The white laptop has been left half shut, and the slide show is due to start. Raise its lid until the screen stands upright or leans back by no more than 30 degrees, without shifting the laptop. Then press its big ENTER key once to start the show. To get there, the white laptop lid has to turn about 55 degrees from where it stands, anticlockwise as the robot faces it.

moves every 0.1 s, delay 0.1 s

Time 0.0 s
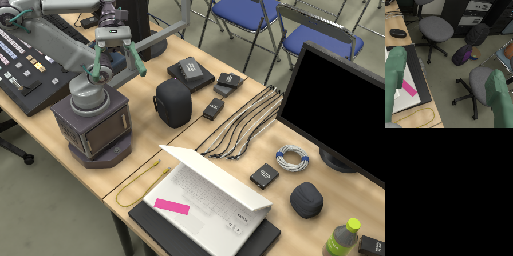C550 R460661420521539410404490473100

hold
R501501499501502501500
R502502498502505503495
R504504496504510503500
R506506494506513503494
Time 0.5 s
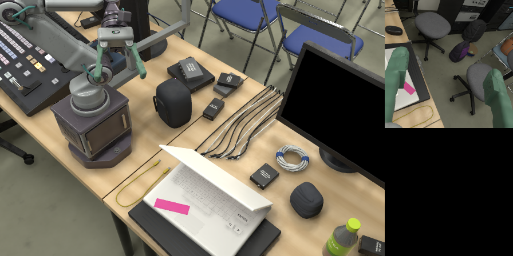C550 R460662419515541410403488478095

R507509491510516501500
R510511489513519497493
R512512489514521493500
R513514489515521489492
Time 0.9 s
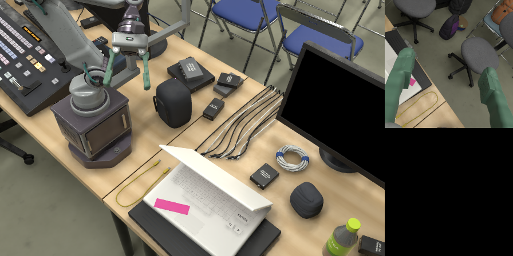C550 R464666415492556417400491503082

R514515488515520486500
R515516487515520484492
R516516486514520483500
R517517486513521482492
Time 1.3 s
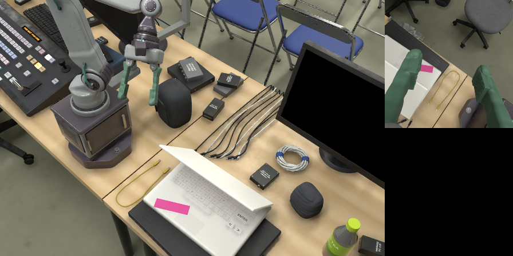C550 R470673410483576438406507535066

R517518486513521481500
R518518486513521481493
R518518486513521481500
R518519486513522481494
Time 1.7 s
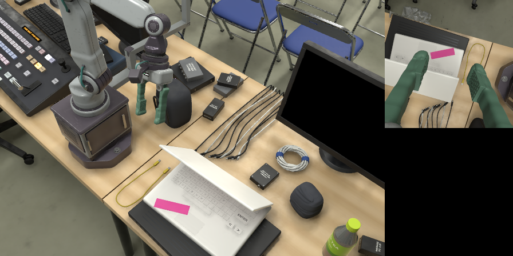C550 R478680404489591460428520566051

R519520486512523481500
R519521485512524481496
R519521485513525482500
R520522485513525482500
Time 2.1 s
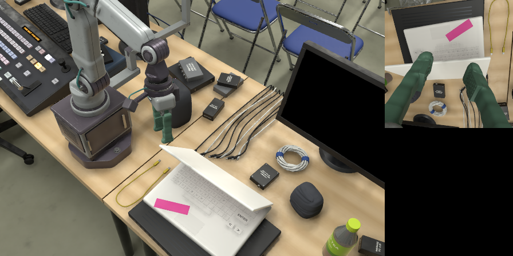C550 R487689398506598480464520591041

R520523485513526483500
R520524486513527484500
R520525486514528484500
R520526486515530485500
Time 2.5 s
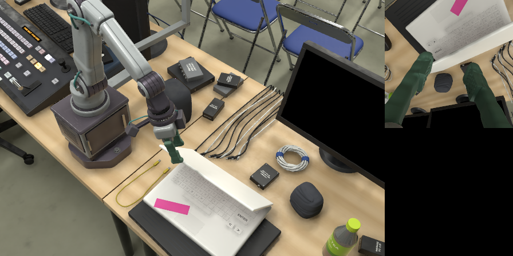C550 R496700391525597495508504600041

R519525487514529487500
R516524490512526490500
R513522493510522492500
R511518495509518494500
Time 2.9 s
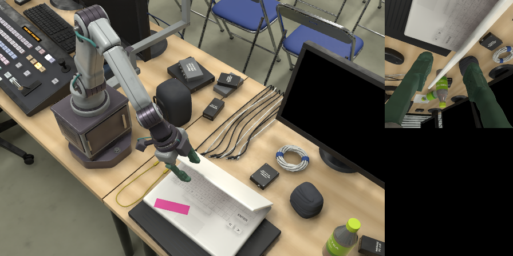C550 R504711386541591500547479586041

R507514497507513496500
R505510499504509498500
R503505499502505499500
hold
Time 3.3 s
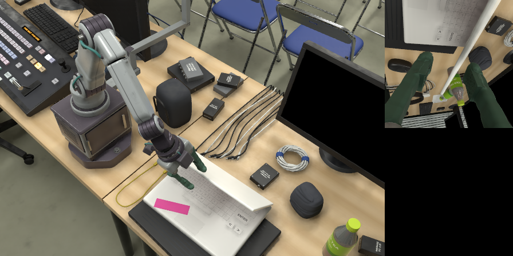C550 R507716385545589500560469574041

hold
R500500501500500500500
R503504504
R506509507
R508514510
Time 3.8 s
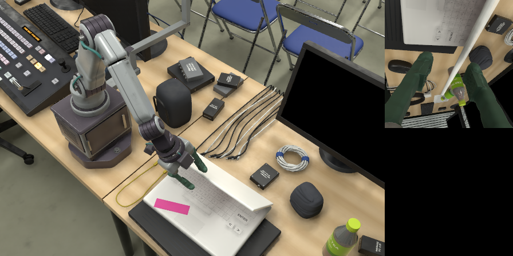C550 R508717385546589500561469573041

R510516512
R510517512
R510515512
R510511512
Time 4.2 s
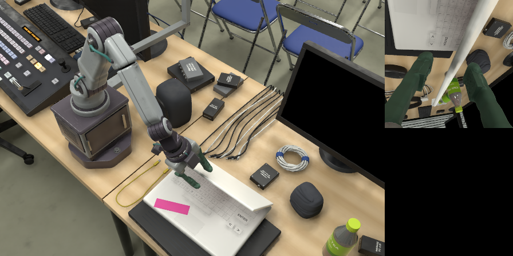C550 R512724390545589500561469573041

R510505512
R510497512499500500500
R511491513498500501500
R514487515497500503500
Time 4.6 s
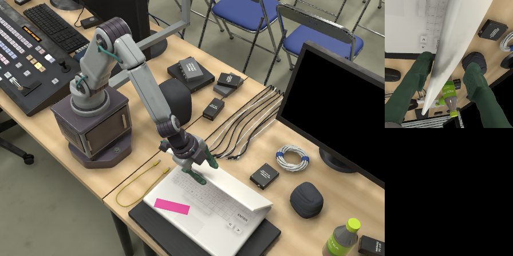C550 R516726395545589499561470573042

R517485519495500504500
R520484523494500505500
R522484525494500505500
R523487526494500505500
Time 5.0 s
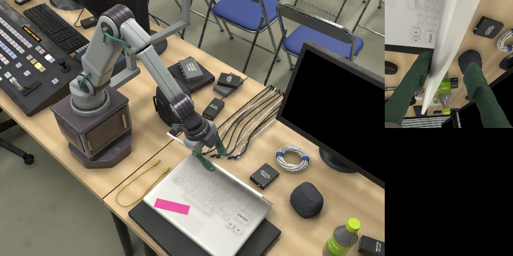C550 R522720403540592493563479575042

R523489527493500505500
R524492527493499505500
R524494527494499505500
R524497528494500505500
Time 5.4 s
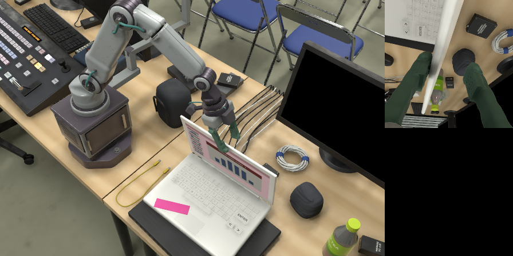C550 R532716414532593483564492576042

R524499528494500505500
R522501525494500505500
R520503522495500504500
R517504518496500503500
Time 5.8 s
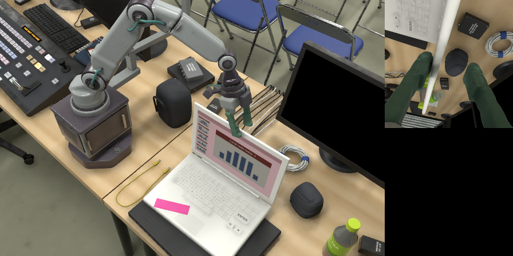C550 R541715426524594474564505576042

R513504515497500502500
R509503510498499501500
R505502506498499501500
R503501503
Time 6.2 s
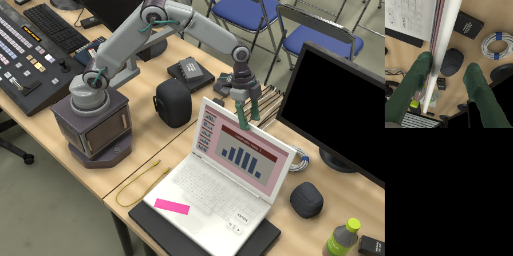C550 R547717432520593469564511576041

hold
hold
R501494500500500498500
R501488500500500497500
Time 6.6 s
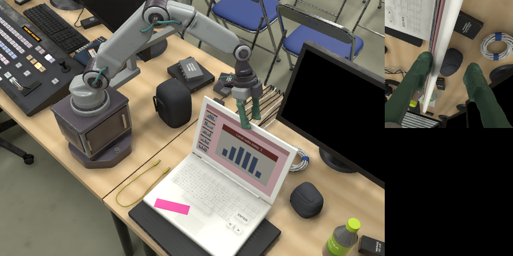C550 R548717433520593468563513576041

R500482498500501496500
R498478493500501495500
R496477483500502494500
R493480472501503494500
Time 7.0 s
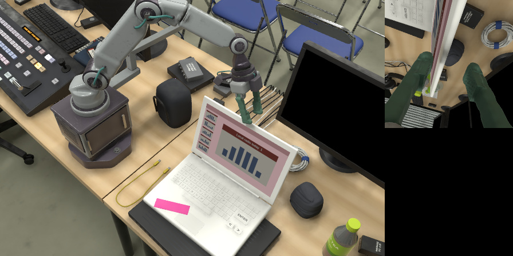C550 R548708431526591468565508576041

R492493462502503496500
R491507455503503498493
R492519455503502499500
R494527458503501500481
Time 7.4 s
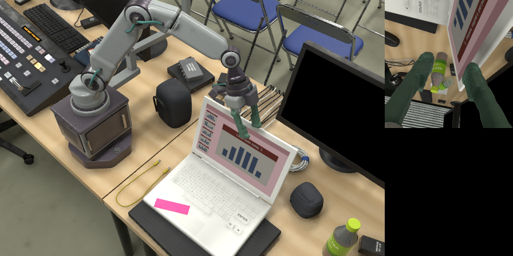C550 R544707414530591470569501573034

R496533461
R497536463502500500484
R498539467502499500500
R499541470502499500490
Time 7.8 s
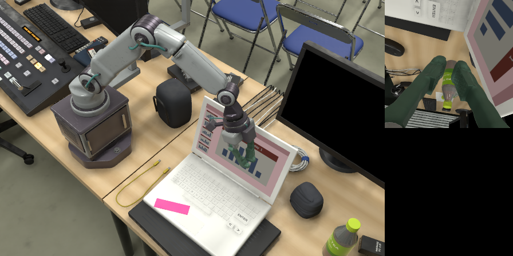C550 R543722397529592474569499572006

R500543474502498500500
R501545477501497500500
R501546480500497499500
R501547484500497499500
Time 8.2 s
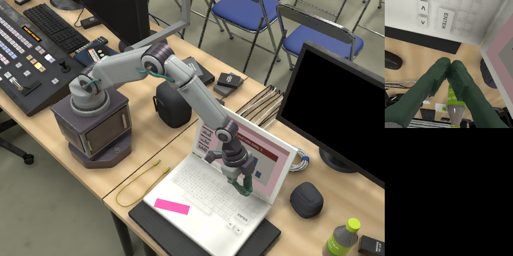C550 R543742386530593478566497575000

R501543489500497499500
R501536493500497500500
R501528496
R500522498500499500500
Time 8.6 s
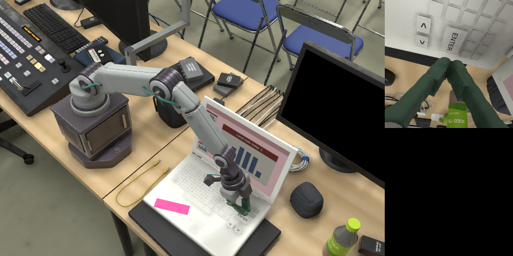C550 R544760381531593479563496578000

R500515500
R500509500500500501500
R500504500
hold
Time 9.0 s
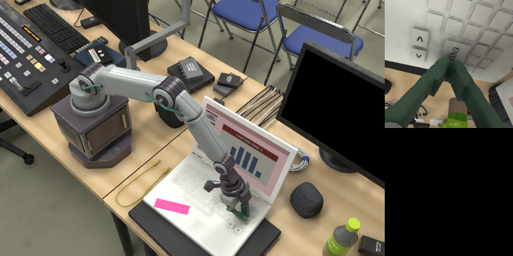C550 R543765381531593479563497578000

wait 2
R501502501
R503504501
R503504501
R501503500
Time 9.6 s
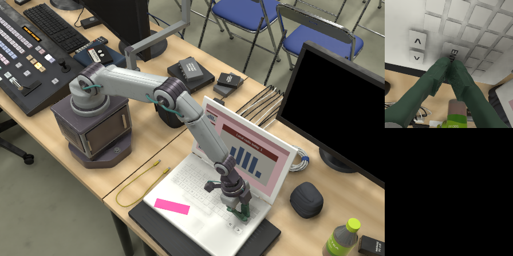C550 R544766381530593479563497578000

R500503500
R500503500
R500503500
R500503500
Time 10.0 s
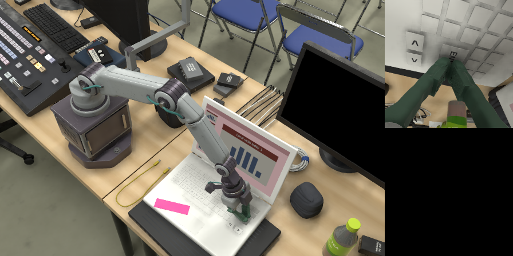C550 R544768381530593479563497578000

hold
R500503500
R500503500
R500500500
hold
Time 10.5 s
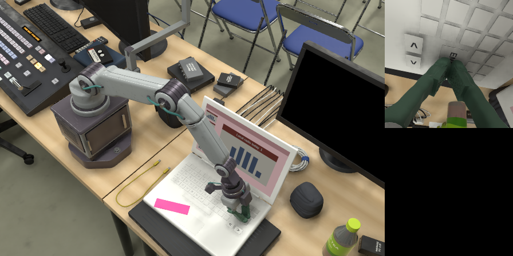C550 R544768381531593479563497578000

hold
hold
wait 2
R500495500
R500489500
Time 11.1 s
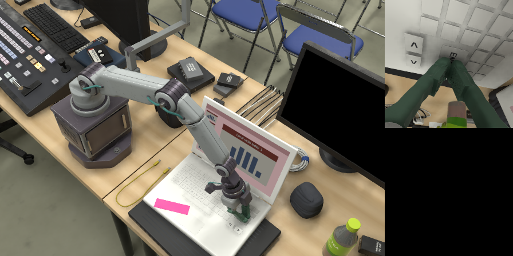C550 R544768381530593479563497578000

R500486500
R500487500
R500492500
hold
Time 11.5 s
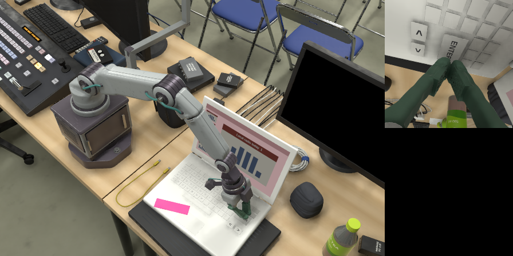C550 R544763381531593479563497578000

hold
hold
R499492499500500500510
R497483498500500500527
R494475498
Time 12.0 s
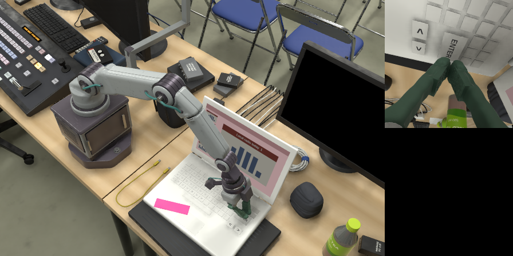C550 R544761381531593479563497578005

R491470498500500500534
R487466498
R484464499500500500540
R482464501501500500528
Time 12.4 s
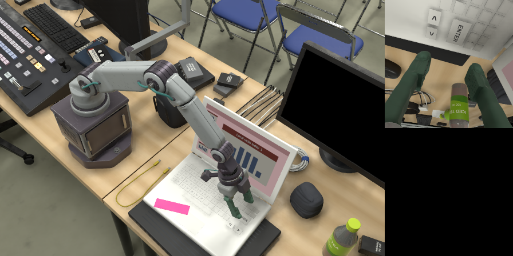C550 R540748380531593479563497578055

R481465502501500500526
R482470502
R484476501500500501507
R488482501
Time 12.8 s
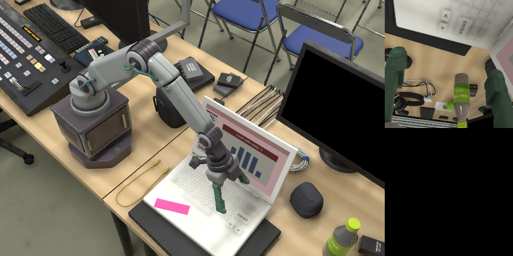C550 R532733381531593480563496578099

R492488501
R496495501
hold
R500500500
